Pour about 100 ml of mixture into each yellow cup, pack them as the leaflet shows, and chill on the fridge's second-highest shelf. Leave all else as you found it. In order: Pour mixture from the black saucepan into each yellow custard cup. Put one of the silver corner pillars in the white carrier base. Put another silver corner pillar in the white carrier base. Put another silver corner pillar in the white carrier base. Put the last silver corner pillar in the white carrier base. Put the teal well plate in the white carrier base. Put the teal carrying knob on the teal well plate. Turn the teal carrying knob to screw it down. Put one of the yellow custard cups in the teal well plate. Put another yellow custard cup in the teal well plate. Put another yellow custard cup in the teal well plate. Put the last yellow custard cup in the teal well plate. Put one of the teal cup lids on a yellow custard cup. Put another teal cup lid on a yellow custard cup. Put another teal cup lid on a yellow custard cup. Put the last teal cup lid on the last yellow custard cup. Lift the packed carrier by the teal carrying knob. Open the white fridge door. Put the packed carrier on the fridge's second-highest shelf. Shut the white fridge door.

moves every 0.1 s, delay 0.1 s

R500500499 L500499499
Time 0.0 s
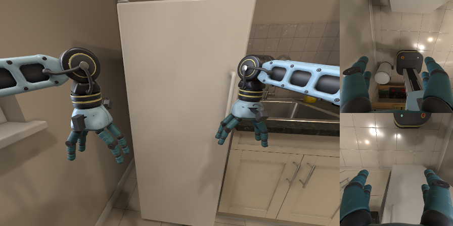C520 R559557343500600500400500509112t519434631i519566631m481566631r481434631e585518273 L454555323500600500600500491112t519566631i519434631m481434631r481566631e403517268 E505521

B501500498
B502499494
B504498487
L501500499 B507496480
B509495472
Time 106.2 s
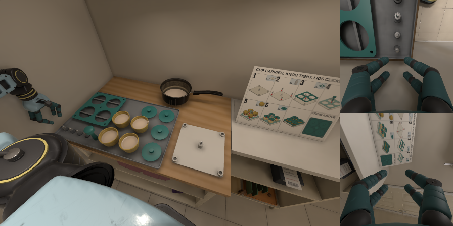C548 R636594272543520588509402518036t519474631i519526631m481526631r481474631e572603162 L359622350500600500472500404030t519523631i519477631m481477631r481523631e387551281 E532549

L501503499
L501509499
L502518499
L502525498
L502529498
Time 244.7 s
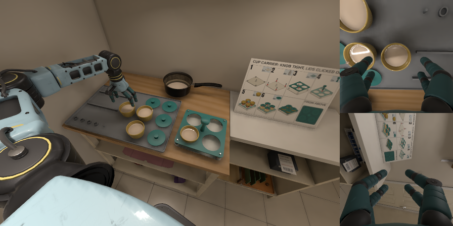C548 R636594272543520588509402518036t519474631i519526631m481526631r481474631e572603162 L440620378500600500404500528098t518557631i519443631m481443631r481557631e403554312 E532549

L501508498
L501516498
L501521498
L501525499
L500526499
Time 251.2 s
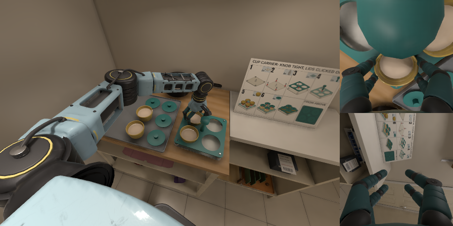C548 R636595272543520588509402518036t519474631i519526631m481526631r481474631e571603162 L534633360500600500409500458073t518545631i519455631m481456631r481544631e463563332 E532549

hold
hold
hold
L499501500t500493500i500511500m500511500r500490500
Lt499500500i500499500m500501500r500500501
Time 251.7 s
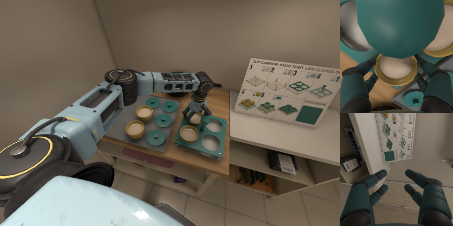C548 R636595272543520588509402518036t519474631i519526631m481526631r481474631e571603162 L534633360500600500409500458073t519545631i519455631m481456631r481545631e464563332 E532549

Lt500502500i500498500m500498500r500502500
Lt500504500i500496500m500496500r500504500
Lt500509500i500491500m500491500r500508500
Lt500509500r500508500
Lt500505500i500495500m500494500r500506500
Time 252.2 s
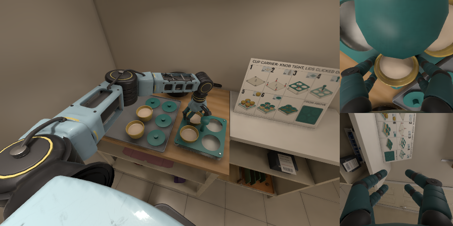C548 R636595272543520588509402518036t519474631i519526631m481526631r481474631e571603162 L534634360500600500409500458082t518550631i519451631m481452631r481549631e464563332 E532549

hold
L499497499t500499500
L499494499
L499486499
L499477499
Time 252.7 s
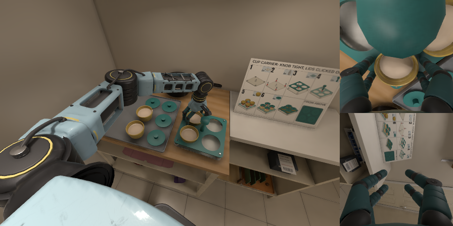C548 R636595272543520588509402518036t519474631i519526631m481526631r481474631e571603162 L534633360500600500409500458092t518554631i519446631m481446631r481554632e463563332 E532549

L499467499
L498458499
L491457497t500503501i500497500m500497500r500503500e489481503
L480464495e480482504
L465477492500499501500t500502500
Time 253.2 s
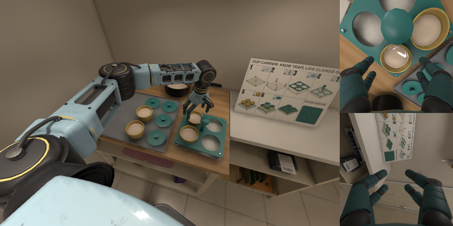C548 R636595272543520588509402518036t519474631i519526631m481526631r481474631e571603162 L533619360500600500409501458093t518555631i519446631m481445631r481555632e461558333 E532549

L450490489
L442498488499498500500
L437502487499498500500
L437503486
L437503485499498501500
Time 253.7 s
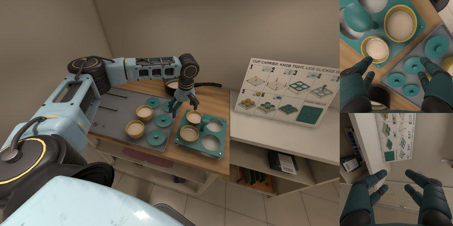C548 R636594272543520588509402518036t519474631i519526631m481526631r481474631e571603162 L511614355501600501410501456097t518557631i519443631m481443631r481557631e435554331 E532549

L437503485
L437504485499498501500
L436504485
L434505485499498501500
L435506485
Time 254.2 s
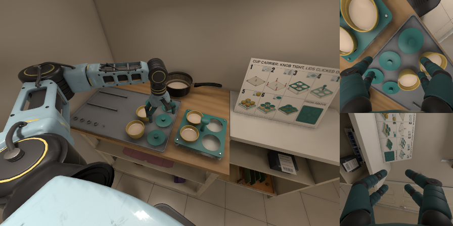C548 R636594272543520588509402518036t519474631i519526631m481526631r481474631e572603162 L485615349501600501411501454097t518557631i519443631m481443631r481557631e411554319 E532549

L441507487499498501500
L451508488
L460509490
L470508492499499501500
L478506495
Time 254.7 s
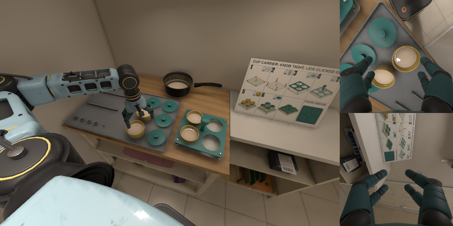C548 R636594272543520588509402518036t519474631i519526631m481526631r481474631e572603163 L463618345500600501412501452097t518557631i519443631m481443631r481557631e397552305 E532549

L487503496
L493501498
hold
hold
hold
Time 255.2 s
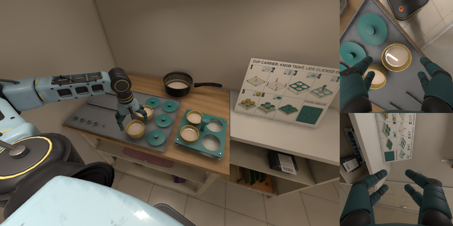C548 R636594272543520588509402518036t519474631i519526631m481526631r481474631e572603162 L458620343500600500412500452097t518557631i519443631m481443631r481557631e396552302 E532549

L500503499
L500508499
L500516500
L500522500
L499526499
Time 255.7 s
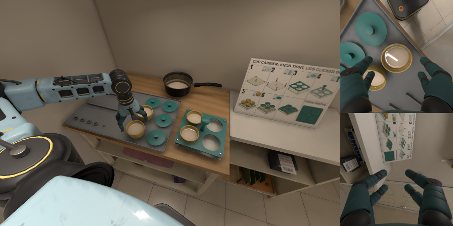C548 R636594272543520588509402518036t519474631i519526631m481526631r481474631e572603163 L458623344499600500413499452097t518557631i519443631m481443631r481557631e396552303 E532549

L500526499
L499522499
L500517499
hold
L500504499
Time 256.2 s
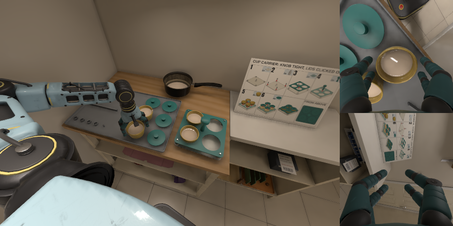C548 R636594272543520588509402518036t519474631i519526631m481526631r481474631e572603162 L458633344500600500413499452097t518557631i519443631m481443631r481557631e398554305 E532549

hold
Lt500495500i500504500m500505500r500496500
hold
Lt500495500i500504500
Lt500495500i500504500m500505500r500496500
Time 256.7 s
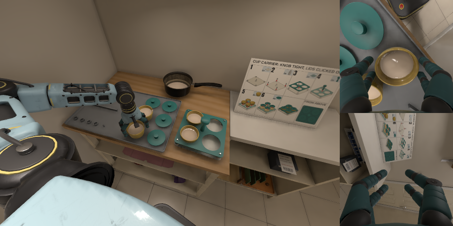C548 R636594272543520588509402518036t519474631i519526631m481526631r481474631e572603162 L458633344500600500412500452090t518553631i519446631m481446631r481554631e398554305 E532549

Lt500495500i500504500m500505500r500496500
Lt500495500i500504500m500505500
Lt500495500i500504500m500505500r500496500
Lt500499500i500504500m500505500r500496500
Li500505500m500505500r500496500
